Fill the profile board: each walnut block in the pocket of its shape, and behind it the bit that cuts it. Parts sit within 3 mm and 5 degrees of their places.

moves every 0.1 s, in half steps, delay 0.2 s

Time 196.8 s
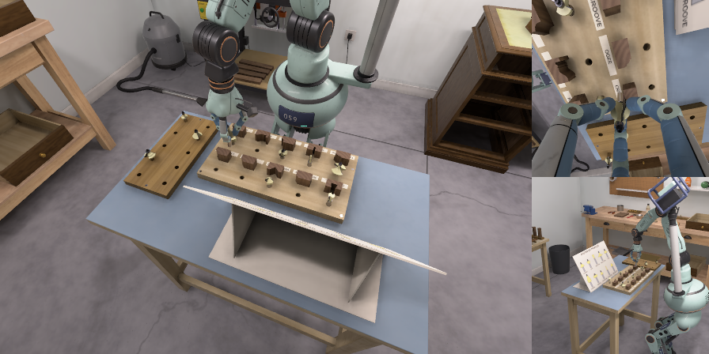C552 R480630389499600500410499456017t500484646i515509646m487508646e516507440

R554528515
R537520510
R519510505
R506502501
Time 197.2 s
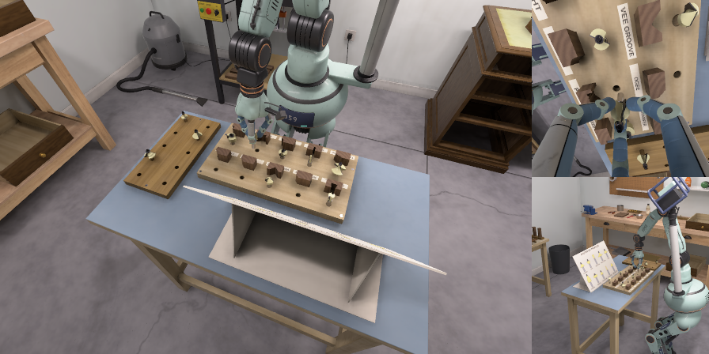C552 R493636392499600499410499456017t500484646i515509646m486508646e519506441

hold
hold
R498502500502500498500
R498506498505500497500
R498508498504500499500
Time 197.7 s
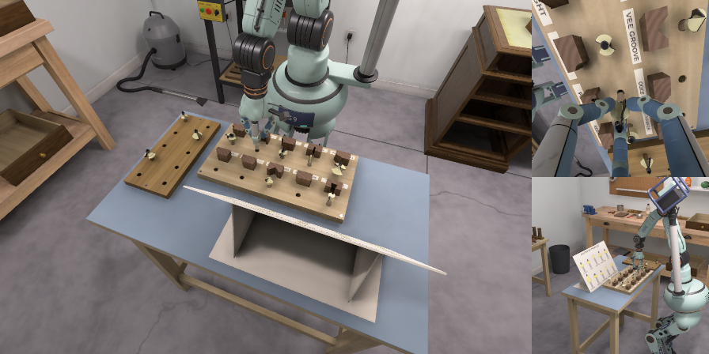C552 R493636393500600499410500456017t500484646i515509646m486508646e519506441

R498508498
R500508498
R500508500
R500508500i490492494m511490493
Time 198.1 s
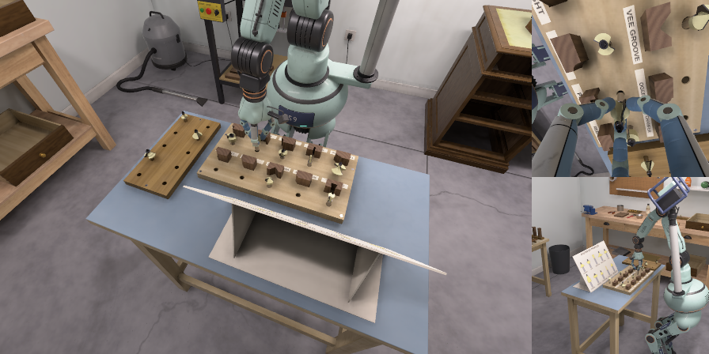C552 R493638392501600502410502456017t500484646i515509646m486508646e518507439

R500510500
R500512500
R500510500
R500510500
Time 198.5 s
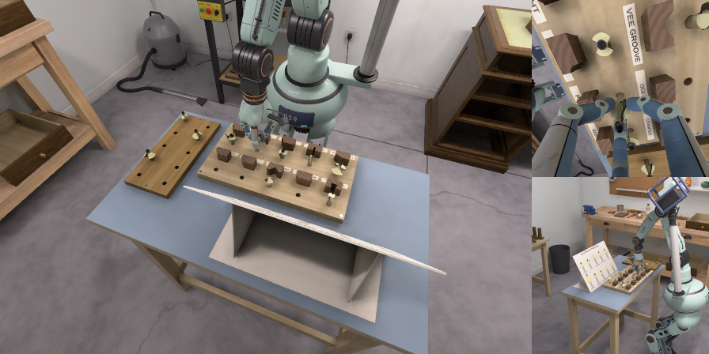C552 R493640392501600502410502456017t500484646i515509645m486508646e517508437

R500510500
R500508500
R500504500
R500502500
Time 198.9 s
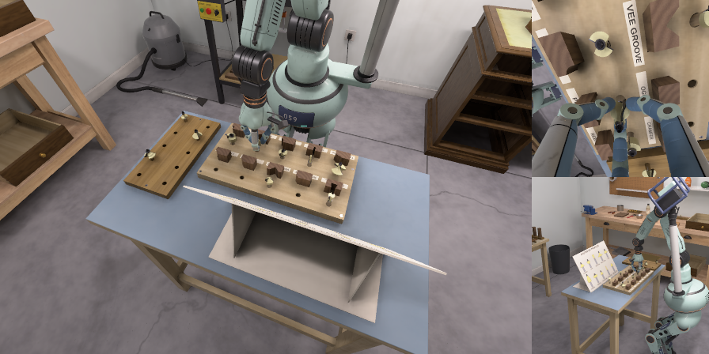C552 R493642392501600502410501456017t500484646i515509645m486508646e516509435

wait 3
R500500500t500506497i495496497m505495497
Rt500501500i499500500m501500500
Rt500498500i502501500m498501500
Rt500496500i504502500m496502500
Rt500491500i508505500m491505500
Rt500490500i508505501m490506500
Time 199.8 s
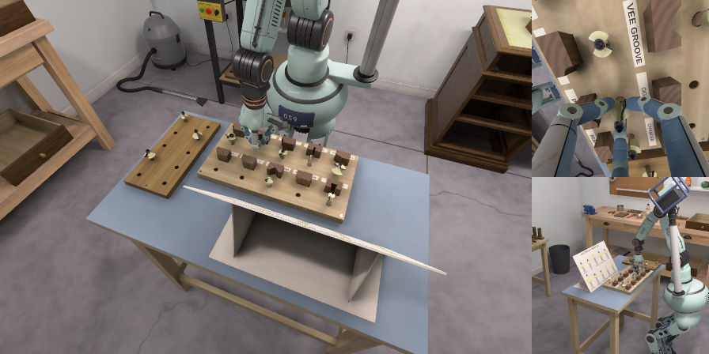C552 R493643392501600501410501456020t500482647i516510646m485509647e516509435

Rt500494500i505503501m494504500
hold
hold
hold
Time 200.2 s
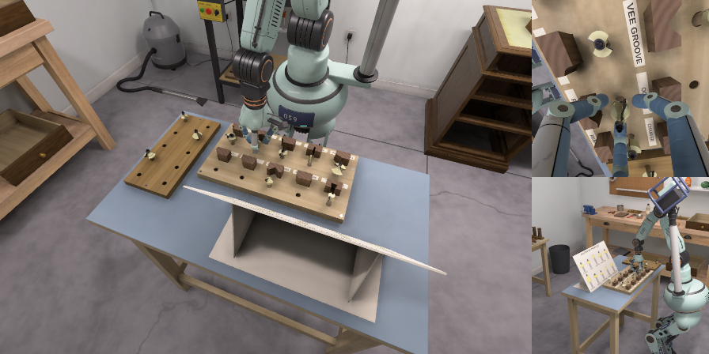C552 R493643392501600501410501456039t500473647i524514647m476514647e516509435

R500494500
R500484500
R500470500
R500460500
R500458500
